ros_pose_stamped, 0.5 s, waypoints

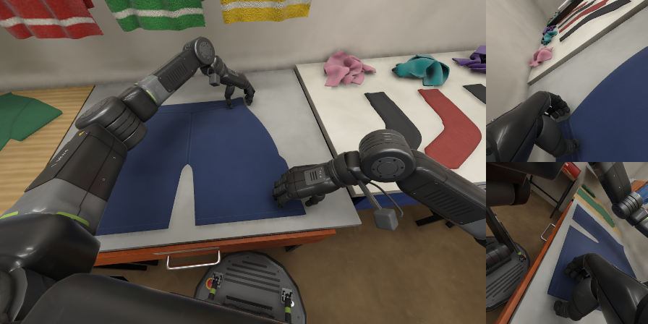R 323 -73 185, -1 2 -100, -16 99 2, 55, tips 15 12 124, 21 82 125, 4 82 125, -12 82 121, -27 85 109. L 678 148 186, 1 -2 -100, -48 88 -2, 54, tips 15 -12 125, 21 -81 126, 4 -82 125, -12 -83 122, -27 -85 109. Base. Head 11 49. Camera 142 15 631, 53 13 -84, 20 -98 -3
right_pose: {position: {x: 0.3235, y: -0.0729, z: 0.1847}, orientation: {x: 0.081, y: -0.997, z: -0.011, w: 0.003}}
right_gripper: {position: 0.0549}
right_thumb: {thumb_x: 0.0150, thumb_y: 0.0121, thumb_z: 0.1243}
right_index: {index_x: 0.0212, index_y: 0.0821, index_z: 0.1254}
right_middle: {middle_x: 0.0039, middle_y: 0.0820, middle_z: 0.1254}
right_ring: {ring_x: -0.0124, ring_y: 0.0821, ring_z: 0.1215}
right_little: {little_x: -0.0271, little_y: 0.0847, little_z: 0.1094}
left_pose: {position: {x: 0.6781, y: 0.1483, z: 0.1858}, orientation: {x: -0.249, y: 0.968, z: -0.010, w: 0.004}}
left_gripper: {position: 0.0544}
left_thumb: {thumb_x: 0.0146, thumb_y: -0.0124, thumb_z: 0.1247}
left_index: {index_x: 0.0210, index_y: -0.0815, index_z: 0.1256}
left_middle: {middle_x: 0.0041, middle_y: -0.0821, middle_z: 0.1254}
left_ring: {ring_x: -0.0124, ring_y: -0.0827, ring_z: 0.1216}
left_little: {little_x: -0.0275, little_y: -0.0846, little_z: 0.1094}
base: {forward: 0.0000, left: 0.0000, turn_left: 0.000}
head: {pan: 0.199, tilt: 0.849}

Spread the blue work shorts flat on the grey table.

right_pose: {position: {x: 0.3229, y: -0.0687, z: 0.1825}, orientation: {x: 0.081, y: -0.997, z: -0.010, w: 0.003}}
right_gripper: {position: 0.0396}
right_thumb: {thumb_x: 0.0150, thumb_y: 0.0199, thumb_z: 0.1243}
right_index: {index_x: 0.0212, index_y: 0.0736, index_z: 0.1254}
right_middle: {middle_x: 0.0039, middle_y: 0.0735, middle_z: 0.1253}
right_ring: {ring_x: -0.0124, ring_y: 0.0729, ring_z: 0.1215}
right_little: {little_x: -0.0280, little_y: 0.0773, little_z: 0.1094}
left_pose: {position: {x: 0.6760, y: 0.1524, z: 0.1825}, orientation: {x: -0.249, y: 0.968, z: -0.011, w: 0.003}}
left_gripper: {position: 0.0397}
left_thumb: {thumb_x: 0.0149, thumb_y: -0.0183, thumb_z: 0.1247}
left_index: {index_x: 0.0209, index_y: -0.0713, index_z: 0.1256}
left_middle: {middle_x: 0.0041, middle_y: -0.0728, middle_z: 0.1254}
left_ring: {ring_x: -0.0124, ring_y: -0.0735, ring_z: 0.1216}
left_little: {little_x: -0.0274, little_y: -0.0768, little_z: 0.1095}
base: {forward: -0.0002, left: 0.0001, turn_left: 0.000}
head: {pan: 0.199, tilt: 0.847}
